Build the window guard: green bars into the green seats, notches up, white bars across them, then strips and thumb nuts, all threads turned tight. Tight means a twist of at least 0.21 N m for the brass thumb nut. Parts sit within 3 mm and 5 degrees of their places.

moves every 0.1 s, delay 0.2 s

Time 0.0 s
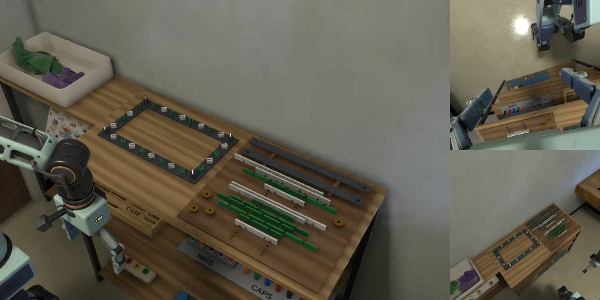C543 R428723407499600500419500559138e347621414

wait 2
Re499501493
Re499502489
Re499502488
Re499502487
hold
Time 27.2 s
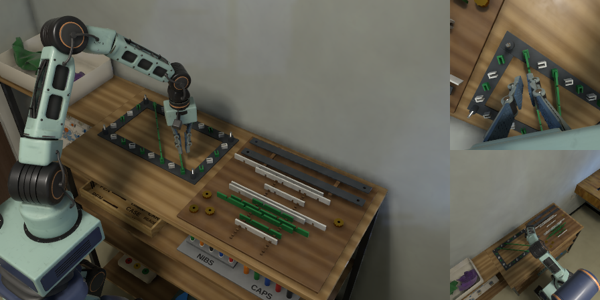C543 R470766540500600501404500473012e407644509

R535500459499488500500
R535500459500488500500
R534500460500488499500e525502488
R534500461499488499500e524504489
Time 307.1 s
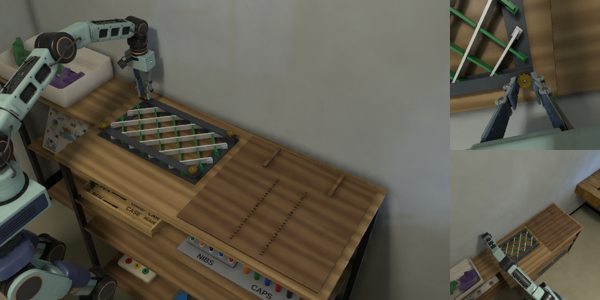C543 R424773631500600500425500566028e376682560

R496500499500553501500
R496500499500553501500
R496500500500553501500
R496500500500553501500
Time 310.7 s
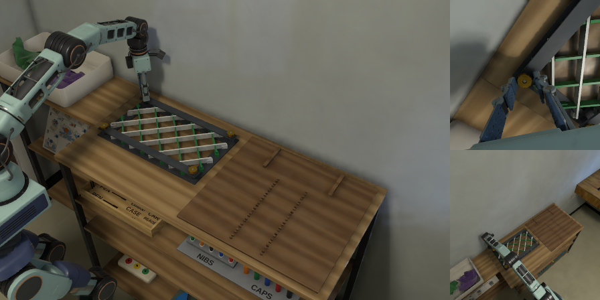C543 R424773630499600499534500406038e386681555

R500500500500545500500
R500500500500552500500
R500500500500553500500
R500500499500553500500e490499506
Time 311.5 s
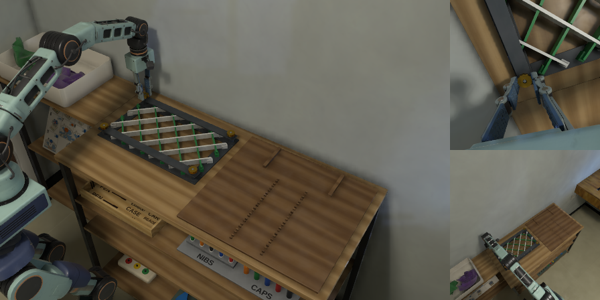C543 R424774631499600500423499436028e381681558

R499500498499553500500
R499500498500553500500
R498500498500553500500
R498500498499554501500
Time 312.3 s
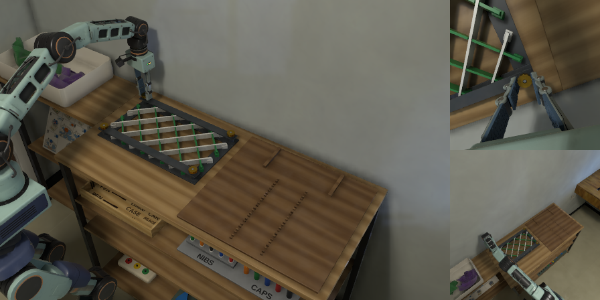C543 R424774631500600500440500580028e376682561

R496500500500553501500
R496500500500553501500e491505505
R496500500500552501500
R496500501500553500500
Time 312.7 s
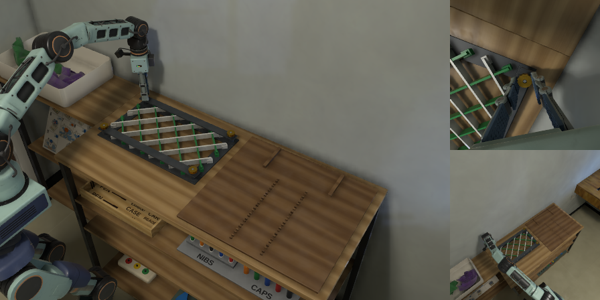C543 R425774630500600499516501599028e373684562

R496500501500549500500
R496500501500530501500
R497500501500507501510
R497500502500479501500
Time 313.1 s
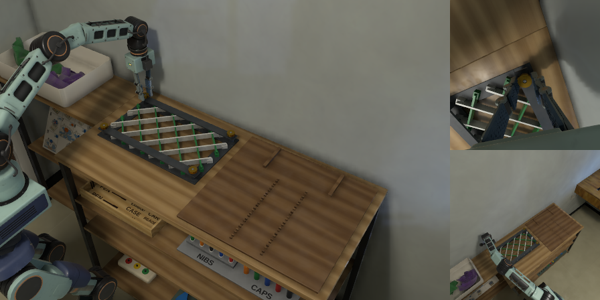C543 R425774630500600499578501562028e371685563

R497500502500457501500
R500500500500449500500
R500499499501447500500
R500499500501446500500
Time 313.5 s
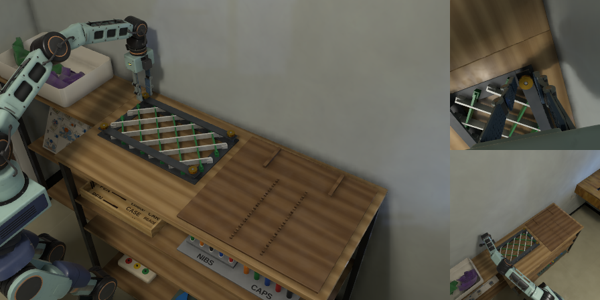C543 R424774630500600499549501587039e372685563

R500500500500447500500
R500501500500447500500
R500500500500446500500
R501499500500447500500
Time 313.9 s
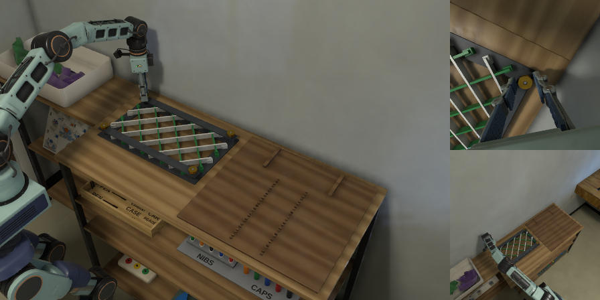C543 R424774630500600500471500596038e375682561

R500500500500448500500
R500500500500448500500e503500499
R500500500500446500500
R500501500500446500500
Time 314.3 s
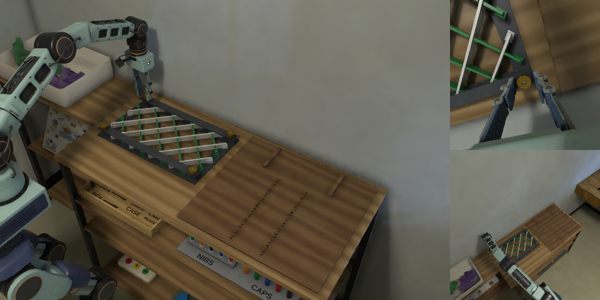C543 R424774630500600500411500546038e377681559

R500500499500447500500
R500500499500448500500
R500500500500447500500
R501500500500448500500
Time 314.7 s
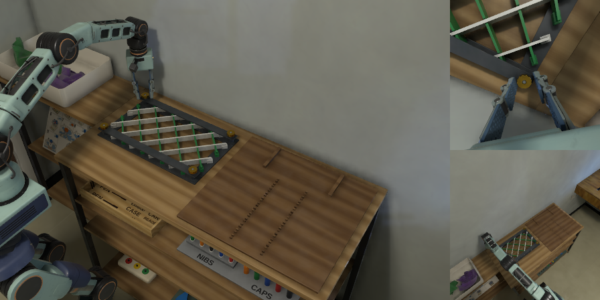C543 R424774630499600500406499467038e380681558

R500500500500447500500
R500500500500448500500
R500500500500446500500
R500500500500447500500
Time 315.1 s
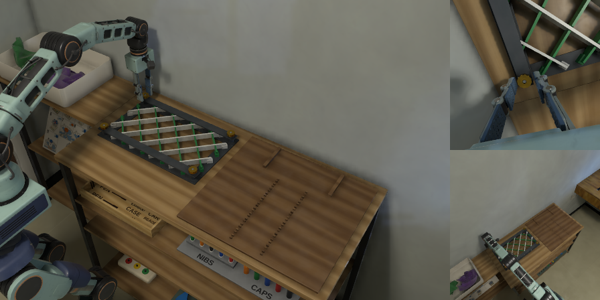C543 R424774630499600499457499410038e383681557

R500500500500450500500
R500500500500469500500
hold
hold
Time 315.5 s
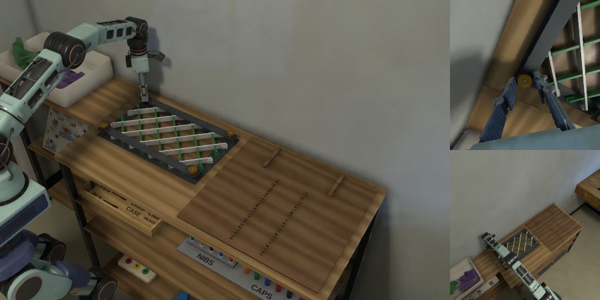C543 R424774630500600499530499405038e386681555

hold
R500500500500522500461
R500500500500544500500
R499500500500553500500
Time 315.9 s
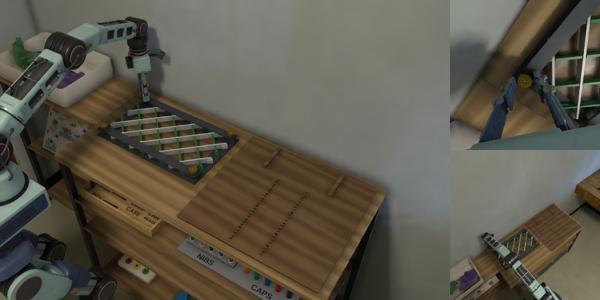C543 R424774630500600499529499404038e385681555

R500500500500554500500
R500500500500553500500
R500500500500552500500e490500505
R499500500500552500500
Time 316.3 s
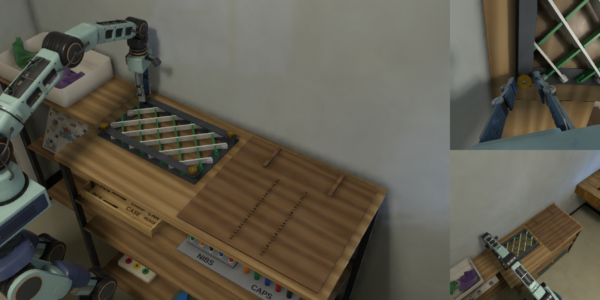C543 R424774630499600499452499412037e383681557

R499500499500552500500
R499500499499553500500
R499500499499554500500
R498500499500553500500
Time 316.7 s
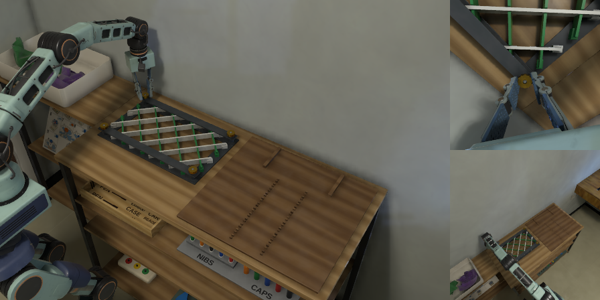C543 R424774630500600500404500472028e379681559

R498500499500553500500
R498500499500554501500
R498500500499553501500
R498500500499553501500
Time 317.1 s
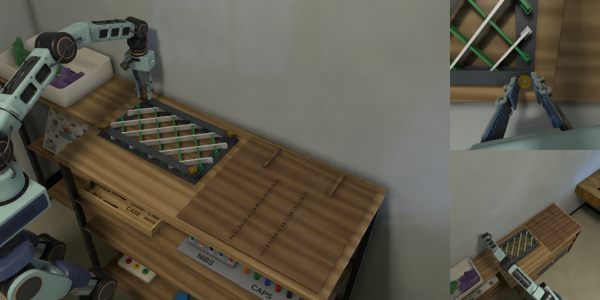C543 R424774630500600500413500549028e376682560

R498500500500552500500
R497500500500553500500
R497500500500552500500
R497500500500553500500
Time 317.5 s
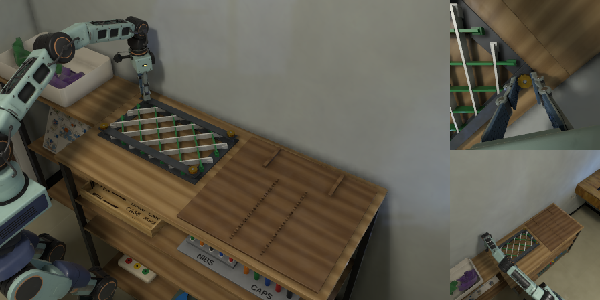C543 R424774630500600499476501597028e374683561

R497500500500553501500
R497500500500552501500e492505505
R497500501500550500500
R497500501500531500500
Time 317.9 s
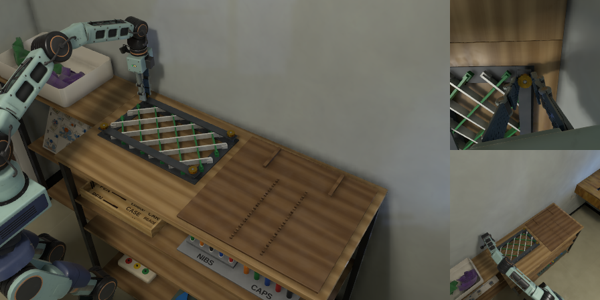C543 R424774630500600499552501585028e372685563

R497500501500507500510
R497500501500479500500
R499500500500458500500
R501500499500449501500
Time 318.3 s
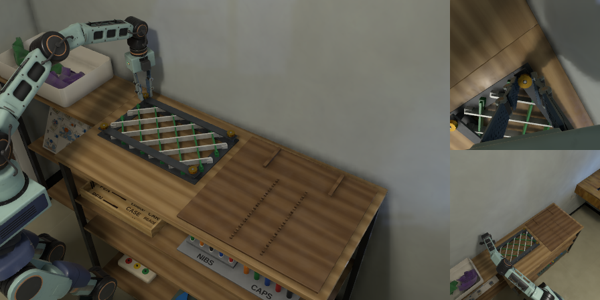C543 R424774630500600499576501565036e370685563

R501500500500447501500
R500500500500446500500
R500500500500447500500
R500500500500448500500
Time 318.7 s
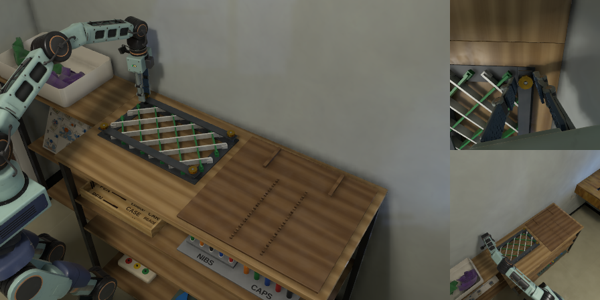C543 R424774630499600499510501599038e373683562

R500500500500447500500
R500500500500447500500
R500500500500447500500
R501500500500447500500
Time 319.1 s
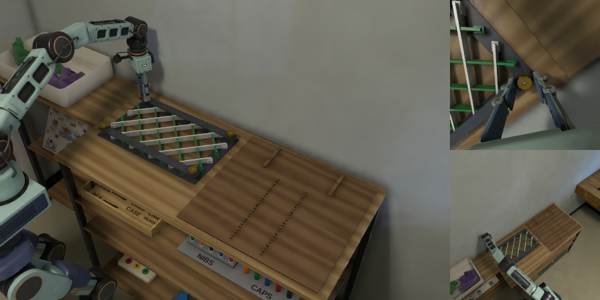C543 R424774630500600499436501577038e376682560

R501500499500448500500
R500500500500446501500
R500500500500446501500e503501498
R500500500500447500500
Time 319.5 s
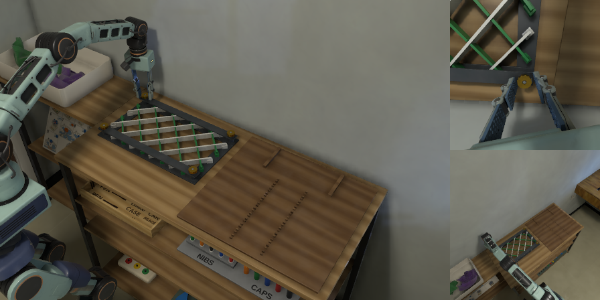C543 R424774630500600499400500507038e379681559

R499500500500447500500
R500500500500447500500
R501501499500447500500
R500500500500447500500
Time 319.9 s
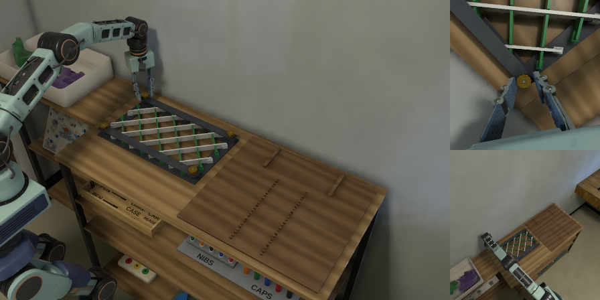C543 R424774630499600499426499433038e381681558

R500500500500447500500
R500500500500447500500
R500500500501450500500
R500500500501469500500
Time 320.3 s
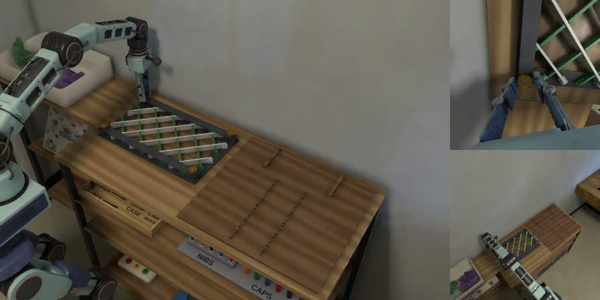C543 R424774630500600499496499400038e384681556

hold
hold
hold
R500500500500522500462
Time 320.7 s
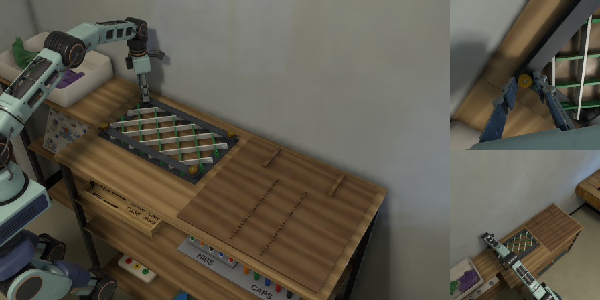C543 R424774630500600500534500406038e385681555

R500500500500544500500
R500500500500553500500
R500500500499554500500
R500499500499553500500
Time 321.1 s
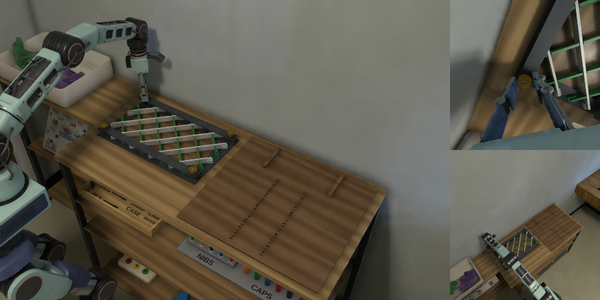C543 R424774630500600500492500400029e383680556

R500499499500553500500
R500499499500553500500
R499499499500554500500
R499499499499553500500
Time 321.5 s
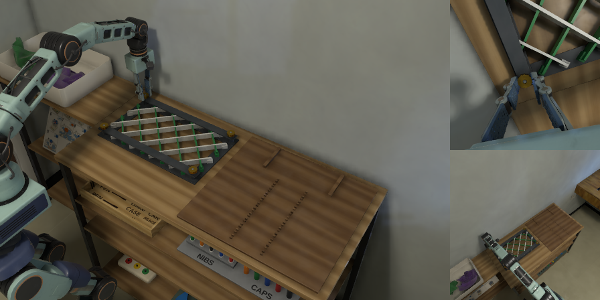C543 R424774631500600500423499437028e381681558

R499499499499553500500
R499499498500554500500
R498499498500554500500
R498499499499553501500
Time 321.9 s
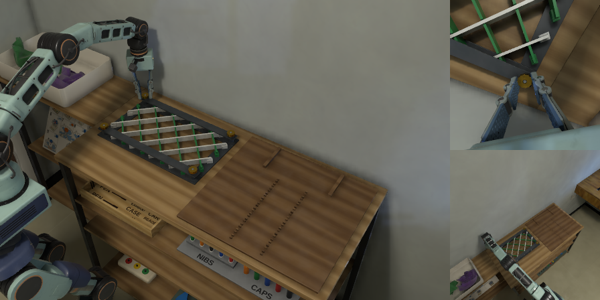C543 R424774631500600500401500512028e378681559

R497499499499552501500e491505505
R497499499500553500500
R497499499500554500500
R497499499500554501500
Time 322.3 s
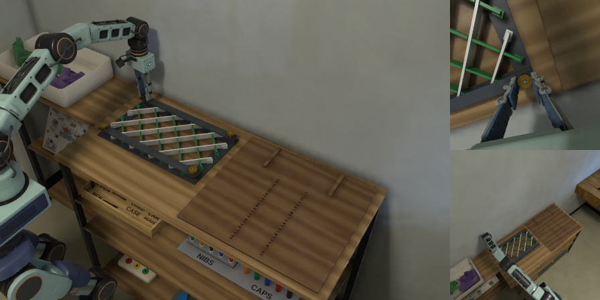C543 R424774630500600500439500579028e375683561

R497500500500552501500
R496500500500552501500
R496500500500553501500
R496500501500554501500
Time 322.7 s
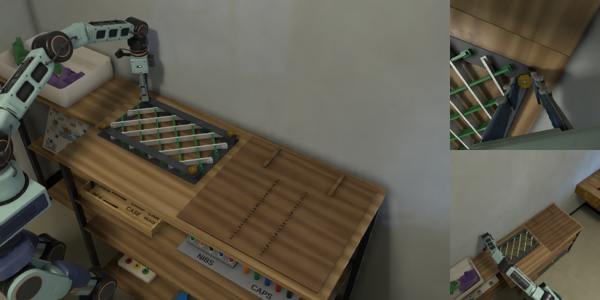C543 R425774630500600500515500599028e373684562

R496500501500549501500
R496499501500531501500
R497499501500508501510
R497499501500479501500
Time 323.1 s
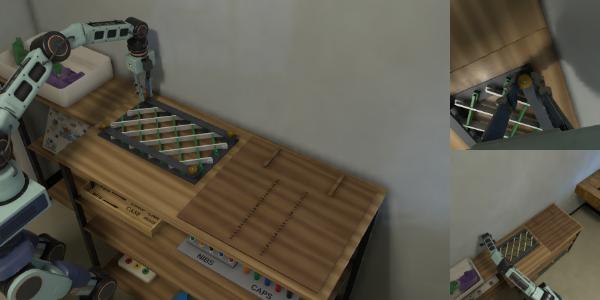C543 R424774630500600499578500563028e371685563

R498500501500457500500
R500500500500448500500e503499499
R500500500500447500500
R500500500500447500500
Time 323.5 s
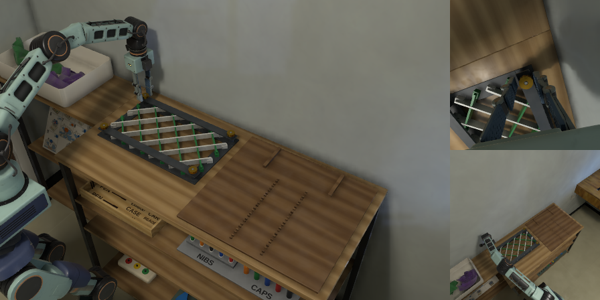C543 R424774630500600500549500587038e372684563

R500500499500447500500
R500501499500447500500
R500500500500446500500
R500500501500446500500
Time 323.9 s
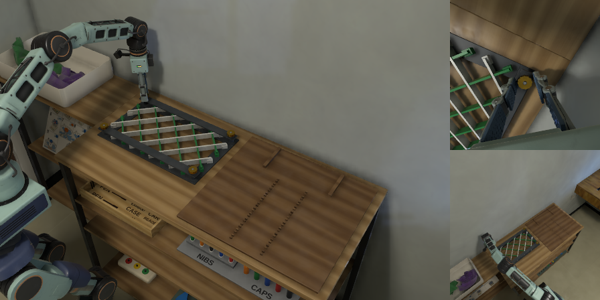C543 R424774630500600500471500596038e374682561

R500500500500448500500
R500500500500447500500
R501500500500446500500
R500500500500446500500
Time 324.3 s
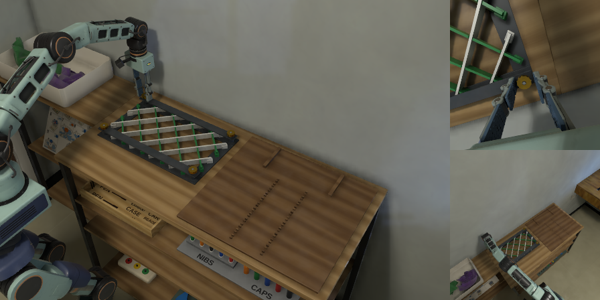C543 R424774630500600500411500546038e377681560

R500500499500447500500
R500500500500448500500
R500500500500448500500
R500500500500447500500e503500498
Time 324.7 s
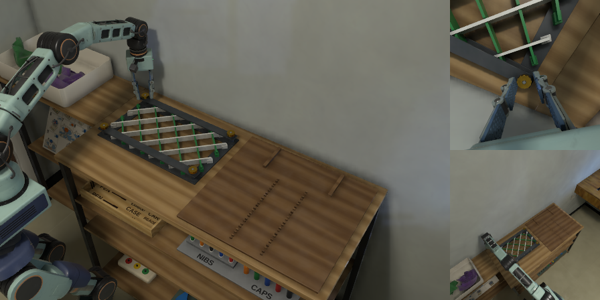C543 R424774630499600500405499467038e381681558

R500500500500447500500
R500500500500447500500
R501500499500448500500
R500500500500448500500
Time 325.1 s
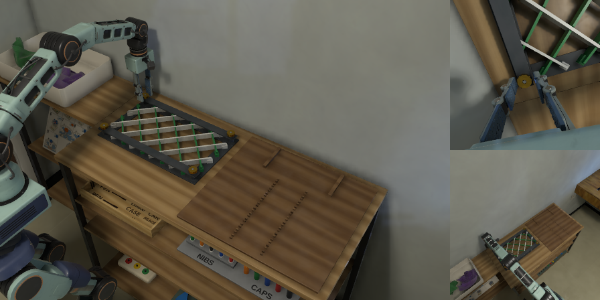C543 R424774630499600499458499409038e383681557

R500500500500450500500
R500501500500469500500
R500500500500489500500
hold
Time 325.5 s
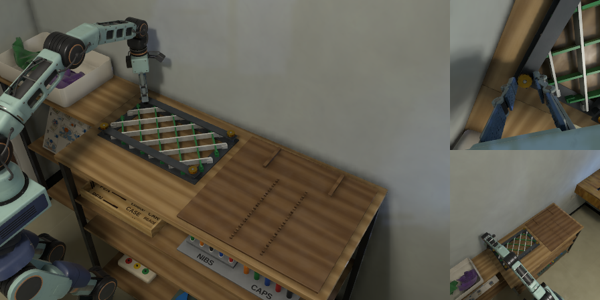C543 R424774630500600499530499404038e385681555

hold
R500500500500523500462
R500500500500546500500
R500500500500554500500
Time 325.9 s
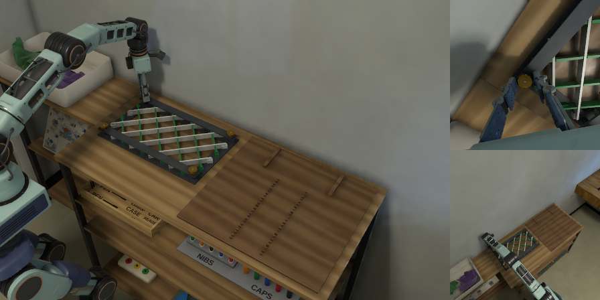C543 R424774630500600499530499405038e385681556

R499500500500555500500
R499500500500555500500
R499500499500555500500
R499500499500554500500
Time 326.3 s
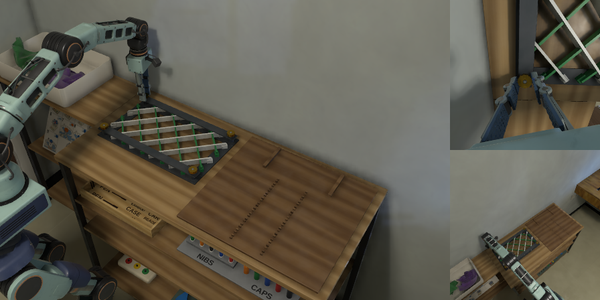C543 R424774630499600499452499413028e382681557

R499500499499553500500
R499500499499554500500
R499500499499555500500e490502504
R498500499500553500500
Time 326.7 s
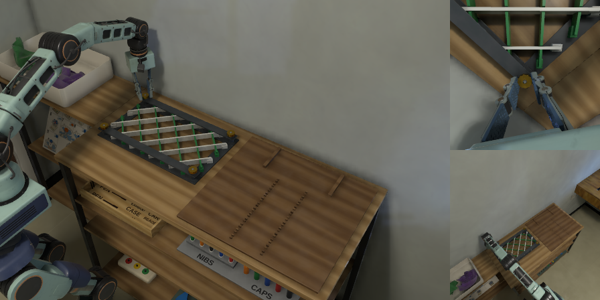C543 R424774631500600500403499476028e380682558

R498500499500554500500
R498500499499554500500
R498500499499554501500
R497500499500555501500
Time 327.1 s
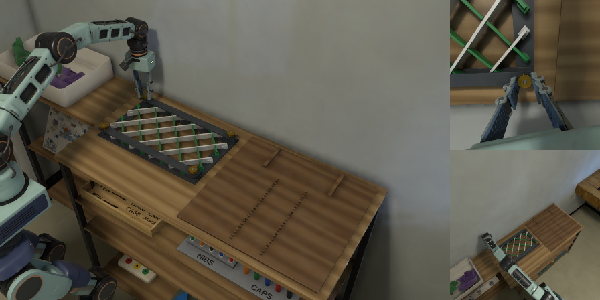C543 R424774630500600500416500554028e376682560

R497500499500555500500
R497500500500554500500
R497500500500550501500
R497500500500531501500
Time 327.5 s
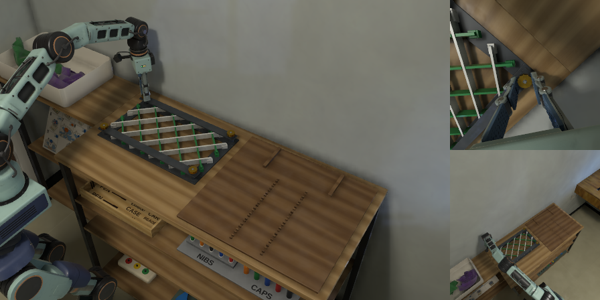C543 R424775630500600500483500599028e374683562

R497500500500508501510
R497500500500482501500
R499500500500461500500e501499500
R501500500500453500500
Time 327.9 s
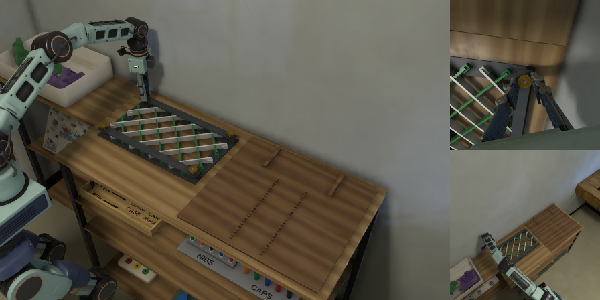C543 R424775630499600499515501599034e373683562

R499501500500452500500
R500500500500452500500
R501500500500451500500
R501500500500452500500
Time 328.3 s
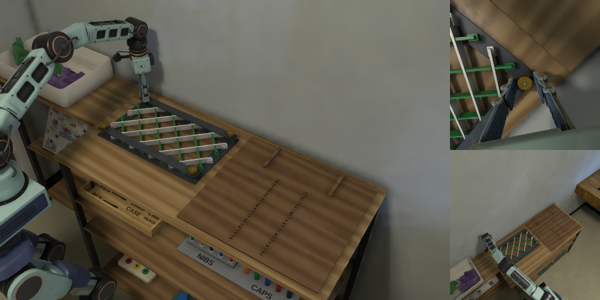C543 R423775630499600499449500586038e375683561

R500500500500452500500
R500500500500453500500
R500500500500452500500
R500500500500451500500
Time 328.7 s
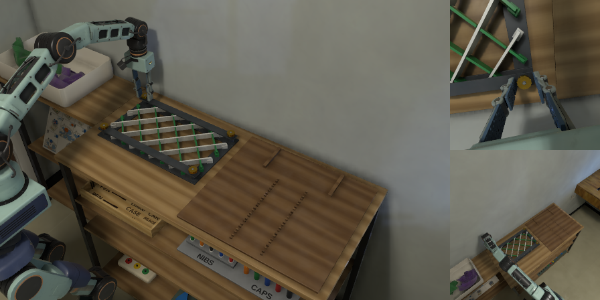C543 R424775630500600499405500531038e378682560

R500500500500456500500
R500500500500472501500
R500500500500490501500
hold
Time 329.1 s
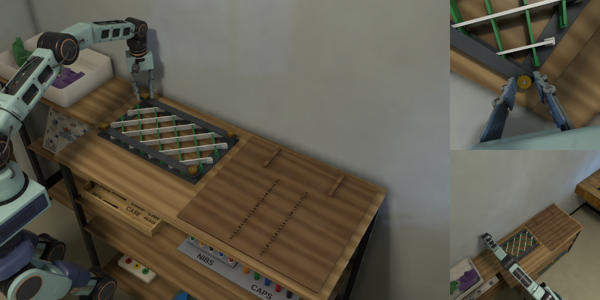C543 R424775630500600499406499465038e380681558

hold
R500500500500516500462
R500500500500532499500
R499500500500538500500
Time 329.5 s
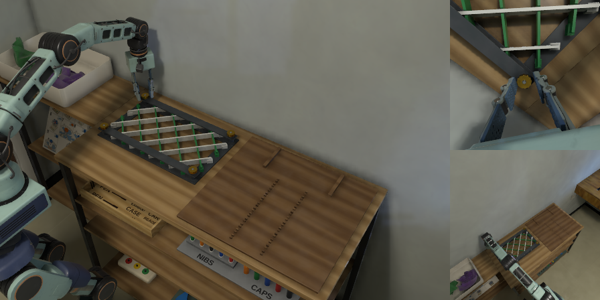C543 R424775630499600499407499464038e380682558

R499500500500537500500
R498500500500537500500
R498500500500536500500e493502504
R498500500500532501500
